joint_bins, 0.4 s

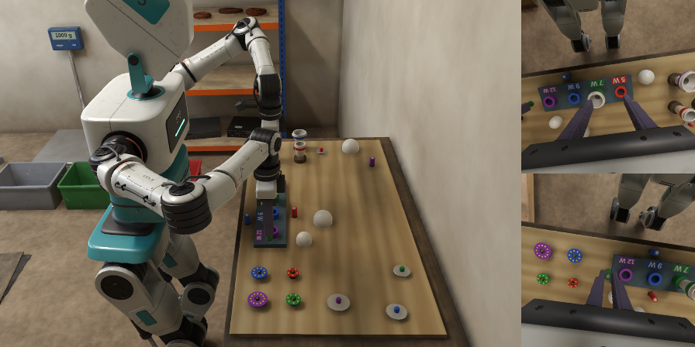R joints 101 45 -96 115 -83 88 -114, 403 -173 90, 0 0 -100, -6 100 0, 16. L joints 119 26 -109 109 -66 77 -100, 391 74 130, 0 -1 -100, -6 100 -1, 72. Torso joints 348. Base. Camera 518 -1183 900, -11 84 -53, 99 10 -4

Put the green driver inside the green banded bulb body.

139 73 142 103 147 137 159 24 140 191 119 157 120 145 98 144 128 128 128 128
